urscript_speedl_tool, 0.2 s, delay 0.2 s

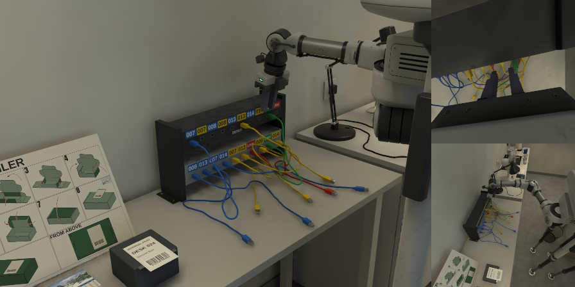R 155 466 1454, -14 98 16, 75 0 66, 24. Camera 1457, -1 38 93, 100 3 0

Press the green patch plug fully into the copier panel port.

speedl(in_tool([-0.002, 0.041, 0.012, 0.00, 0.00, 0.00]), a=5)
rq_move(200)
